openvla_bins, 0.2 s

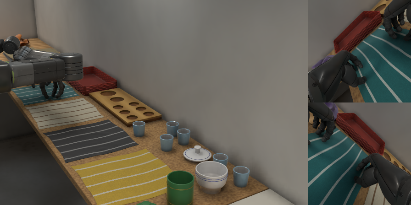R -457 -34 1749, -3 92 40, 77 -23 60, 27, tips 15 27 124, 21 59 125, 4 79 125, -12 61 122, -28 63 109. L -546 -87 1890, 2 95 31, -94 12 -32, 37, tips 15 -18 124, 21 -61 126, 4 -79 125, -12 -61 122, -28 -62 109. Base. Camera 602, 0 -94 -35

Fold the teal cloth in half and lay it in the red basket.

128 128 128 128 128 128 57 128 130 128 128 125 128 128 128 127 128 125 128 128 125 128 128 128 128 128 128 128 86 128 128 128 128 131 128 128 128 128 128 131 128 128 131 128 128 128 128
